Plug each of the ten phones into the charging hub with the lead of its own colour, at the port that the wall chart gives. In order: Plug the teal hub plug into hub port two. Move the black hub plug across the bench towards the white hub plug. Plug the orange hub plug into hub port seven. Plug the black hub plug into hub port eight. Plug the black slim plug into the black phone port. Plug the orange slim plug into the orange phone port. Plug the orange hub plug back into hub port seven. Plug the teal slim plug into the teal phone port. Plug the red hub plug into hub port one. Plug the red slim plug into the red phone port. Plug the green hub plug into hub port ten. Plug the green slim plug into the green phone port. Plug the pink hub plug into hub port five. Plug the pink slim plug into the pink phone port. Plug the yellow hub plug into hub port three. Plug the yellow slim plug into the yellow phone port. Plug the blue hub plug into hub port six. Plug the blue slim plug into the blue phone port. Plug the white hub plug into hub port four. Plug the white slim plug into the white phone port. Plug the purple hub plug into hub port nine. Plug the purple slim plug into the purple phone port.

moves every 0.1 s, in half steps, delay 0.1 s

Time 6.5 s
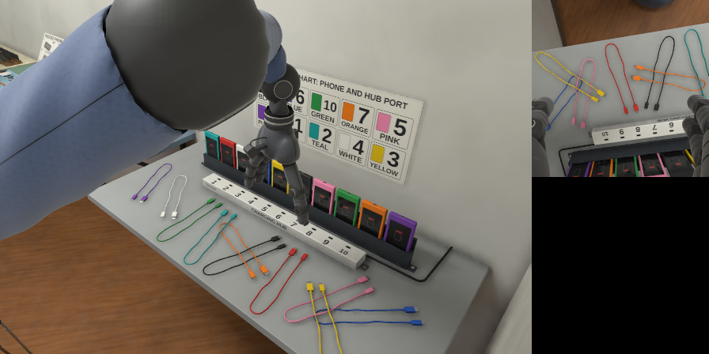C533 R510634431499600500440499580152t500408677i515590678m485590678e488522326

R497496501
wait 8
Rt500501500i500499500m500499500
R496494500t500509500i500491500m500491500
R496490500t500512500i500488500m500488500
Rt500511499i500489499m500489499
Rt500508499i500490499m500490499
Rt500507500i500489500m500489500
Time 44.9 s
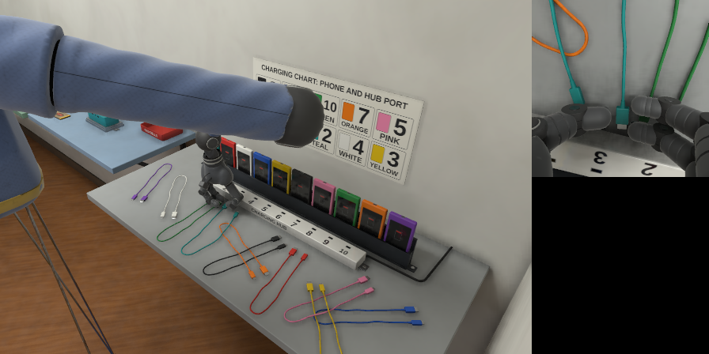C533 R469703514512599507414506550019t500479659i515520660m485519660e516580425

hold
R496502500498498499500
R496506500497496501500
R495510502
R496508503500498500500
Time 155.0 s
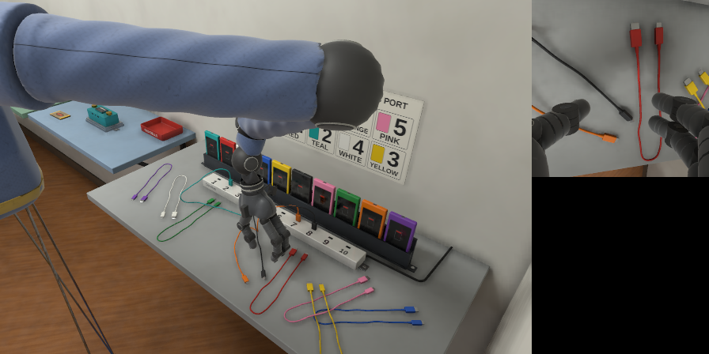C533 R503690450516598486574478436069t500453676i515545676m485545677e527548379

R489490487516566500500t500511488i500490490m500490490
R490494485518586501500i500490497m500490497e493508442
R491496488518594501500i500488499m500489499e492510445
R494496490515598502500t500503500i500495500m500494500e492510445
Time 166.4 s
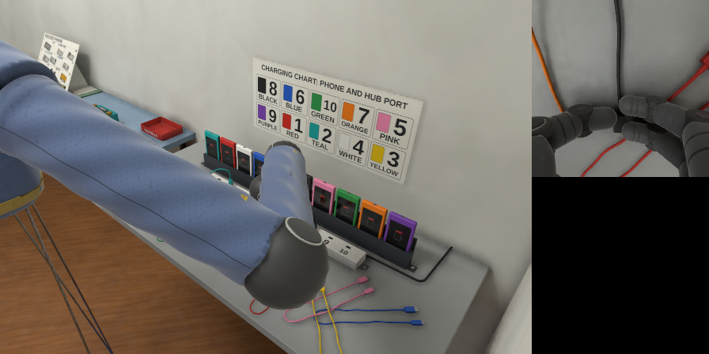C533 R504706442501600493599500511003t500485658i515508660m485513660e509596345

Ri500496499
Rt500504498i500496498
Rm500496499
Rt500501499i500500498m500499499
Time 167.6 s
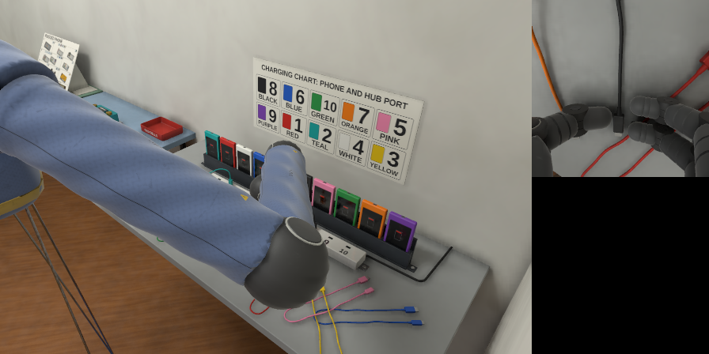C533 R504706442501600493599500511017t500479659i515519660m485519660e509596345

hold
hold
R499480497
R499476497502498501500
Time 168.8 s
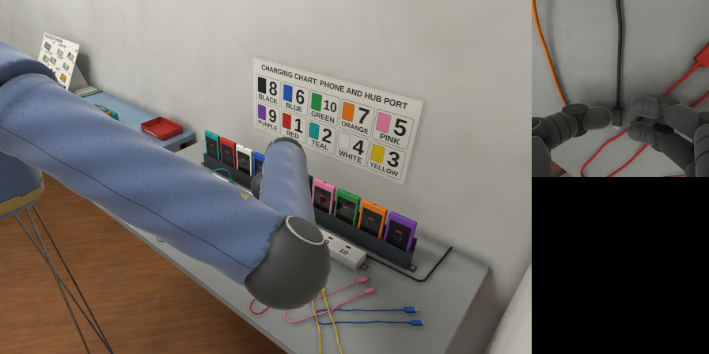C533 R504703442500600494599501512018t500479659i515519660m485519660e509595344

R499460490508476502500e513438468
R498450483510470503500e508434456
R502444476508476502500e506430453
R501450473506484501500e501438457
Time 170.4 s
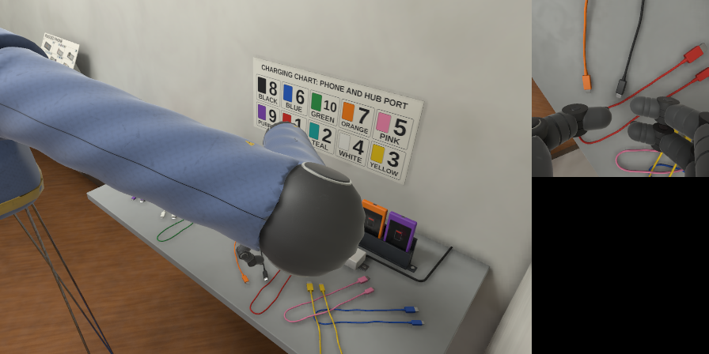C533 R505689436499600501594501534018t500479659i515519660m485519660e514569334

Re508472507
Re507476508
R497496501e506478506
Re506476506
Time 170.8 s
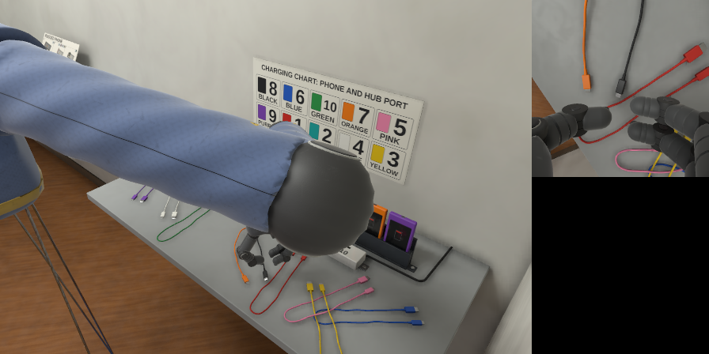C533 R505689435499600501594501534018t500479659i515519660m485519660e516563335

Re507474508
Re507474508
hold
hold
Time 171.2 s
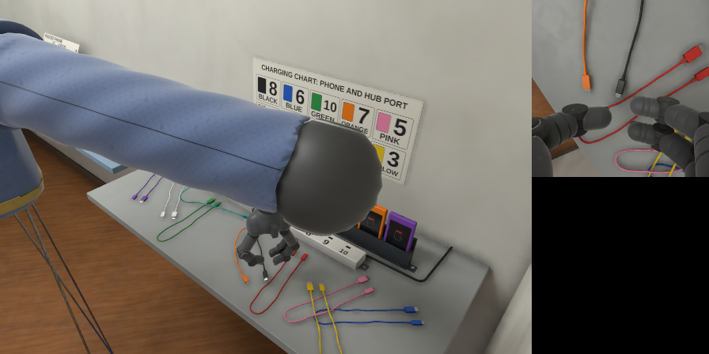C533 R505689436499600501594501534018t500479659i515519660m485519660e517558337

hold
R494506506496498498500t500499500i500501500m500501500
R491516516491496495500
R488532525488496493500
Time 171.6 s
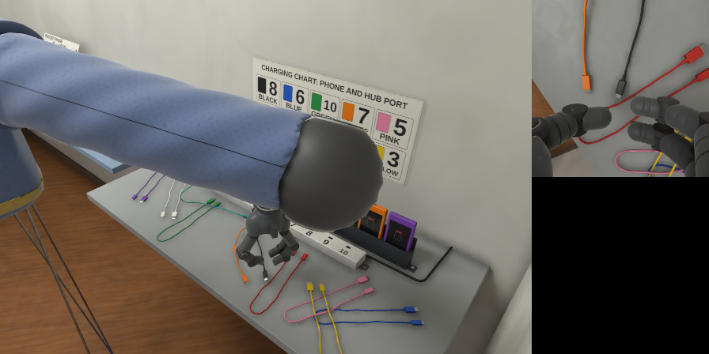C533 R505690436499600500594501535018t500479659i515520660m485520660e518557339

R486544529486496492500e521524590
R487548523488496493500e515530577
R491542513491496495500e508526552
R494530503
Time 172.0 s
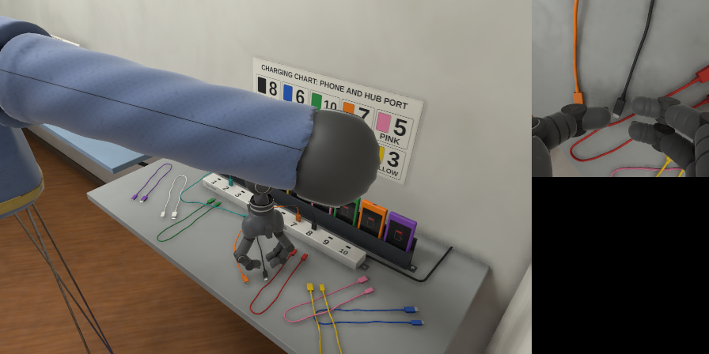C533 R503699441504599491593500537019t500478659i515520660m485520660e522562355

R496516500
R497506501
R497500501
hold
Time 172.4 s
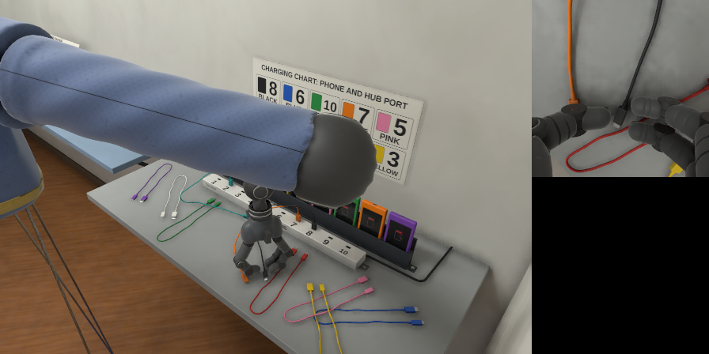C533 R503703441504599490592500538019t500478659i515520660m485520660e522565359

R497496501498500499500
hold
hold
hold
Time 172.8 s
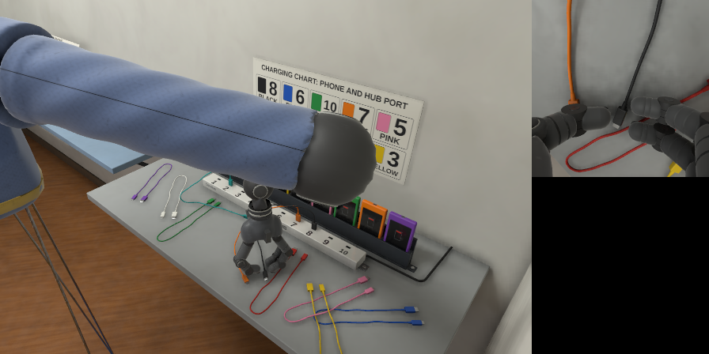C533 R503703441505599489592500538019t500478659i515520660m485520660e522565359

R497500501
R497504501502502501500
R497506501
R497506501
R496506500
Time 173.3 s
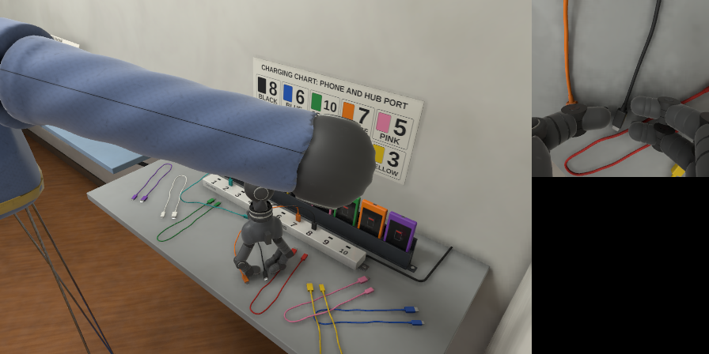C533 R503704441504599490593500537019t500478659i515520660m485520660e522566359

R496506500
R497506501
R497504501
R498504499
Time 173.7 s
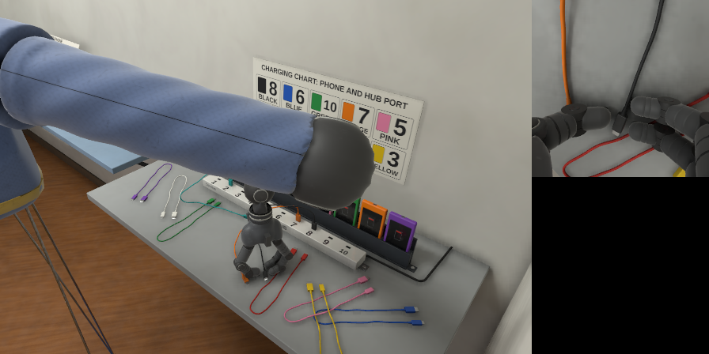C533 R503706442504599490593500537019t500478659i515520660m485520660e522567360

R497496501i500501501
hold
hold
R498498499
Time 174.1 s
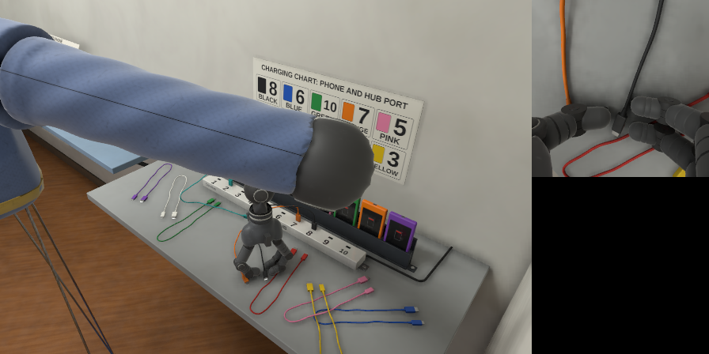C533 R503706442504599490593500537019t500478659i515520660m485520660e522567359

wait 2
Rt500504500i500497500m500497500
Rt500505500i500495500m500495500
Rt500505500m500495500
Rt500504500i500495500m500495500
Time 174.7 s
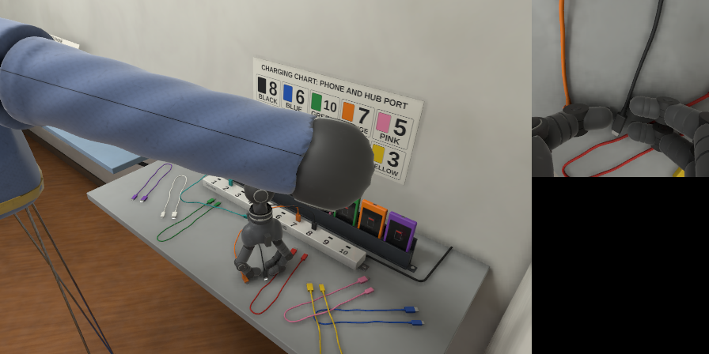C533 R503706442504599490593500537014t500481659i515518660m485518660e522567359

Rt500503500i500495500m500495500
Rt500503500m500495500
Rt500498500i500495500m500495500
Ri500495500m500500499
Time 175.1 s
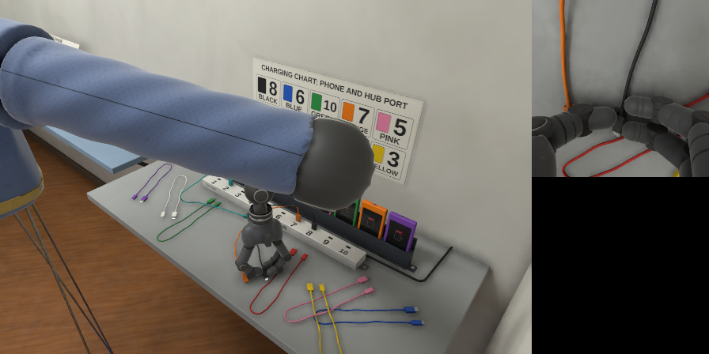C533 R503706442504599490593500537006t500485659i515513660m485513660e522567359

Ri500495500
Ri500495500m500502500
Ri500495500
Ri500495500
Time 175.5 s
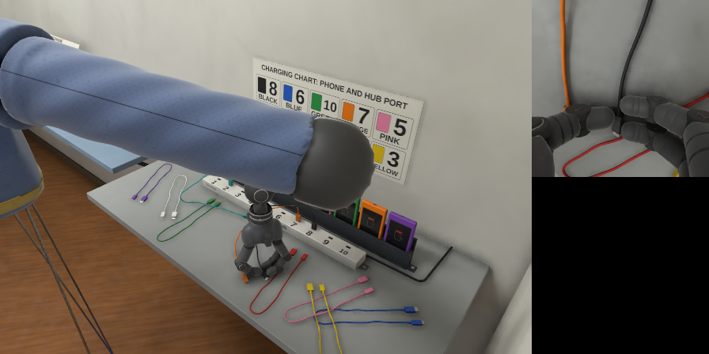C533 R503706442504599490593500537006t500482659i515508660m485512660e522567359

Rt500503499i500499499m500499500
Rt500505498i500499498m500497499
hold
hold
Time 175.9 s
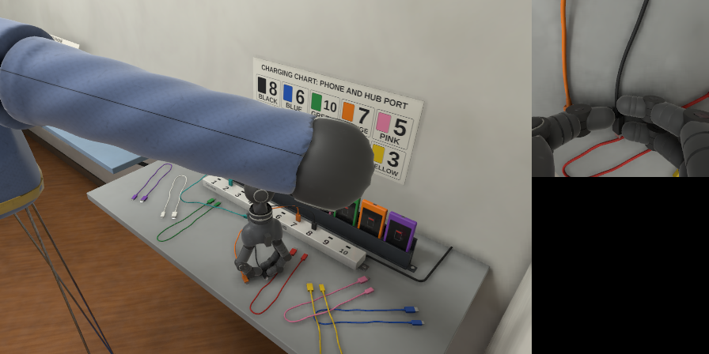C533 R503706441504599490593500537004t500483659i515506660m485513660e522567359

Rt500504498i500498499m500497499
hold
Rt500505498i500497499
Rm500496498
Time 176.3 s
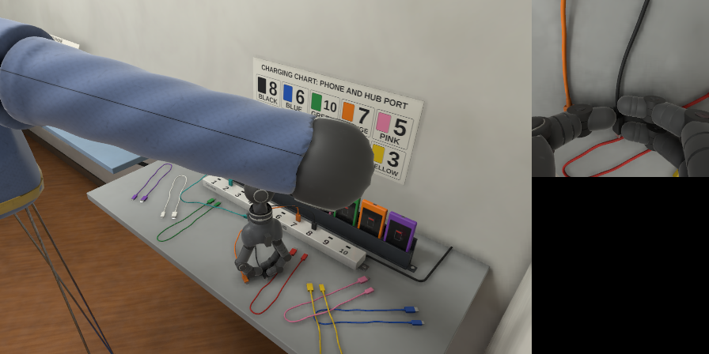C533 R503706441504599490593500537003t500484658i515506659m485512660e522567359

Rt500506497i500496498m500495498
Rt500507497
Ri500495498m500494498
Rt500508496
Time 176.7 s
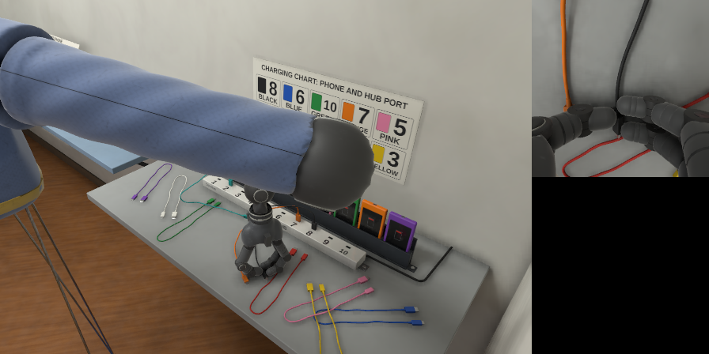C533 R503706441504599490593500537002t500484659i515506659m485512660e522567359

Ri500495497m500494497
Rt500509495i500494497m500493497
hold
R496498498
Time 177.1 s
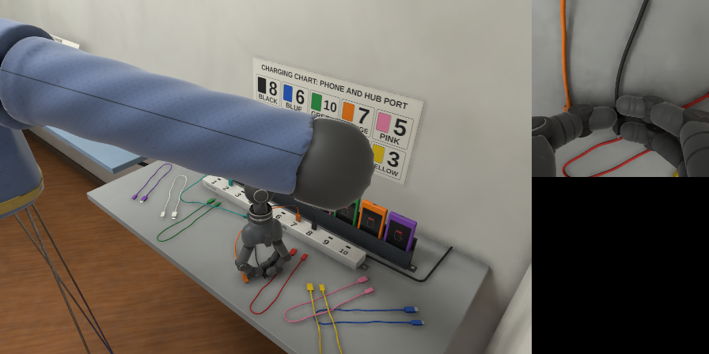C533 R503706442504599490593500537001t500485659i515505659m485511659e522567359

R494492494t500510494i500494496m500493497
R492484489499500502500
R488478480498502504500
R482478470497502505500t500509495i500495498
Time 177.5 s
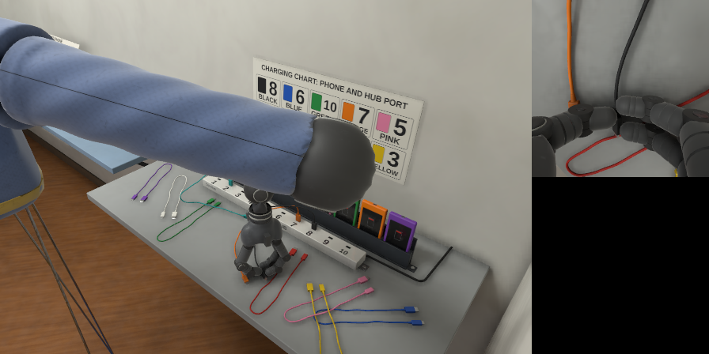C533 R502704440503599490593501537000t500485659i515504659m485511659e522567358

R483490465t500507497i500497499m500496499
R485502469498500504500t500504498i500498500m500497500
R487508479
R492508489t500505497m500496499
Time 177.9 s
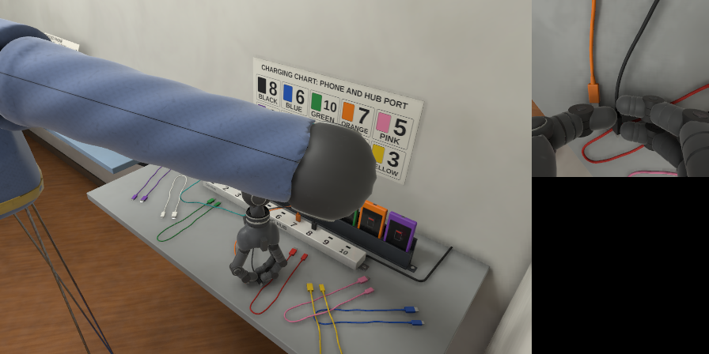C533 R499703433500599488593504536001t500484660i515505660m485511660e521565353

R496504495t500506496i500496498
hold
Rt500507496i500495497m500495498
hold
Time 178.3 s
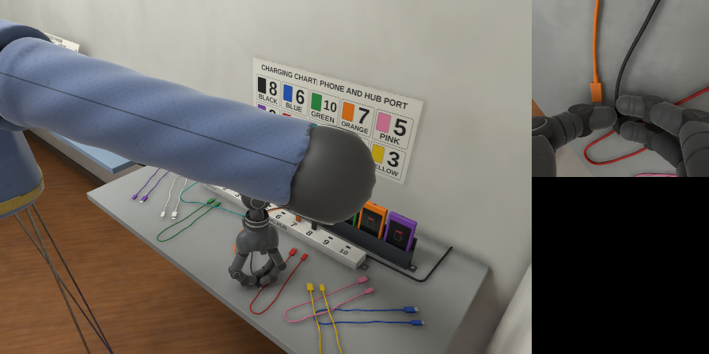C533 R499705432500599488593504536001t500484660i515505660m485511660e520566352

Rt500508495i500495497m500494497
hold
Rt500505496i500499498m500497498
Rt500499498i500508499m500504499
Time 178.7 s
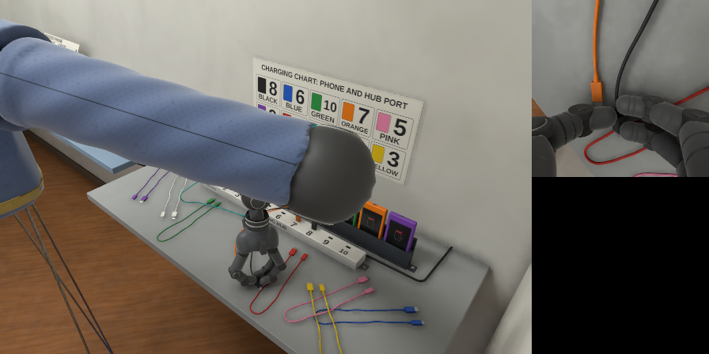C533 R499705432500599488593504536001t500484660i515505660m485511660e520566352

Rt500494498i500515499m500509500
Rt500493499i500515500m500510501
Ri500510501
hold
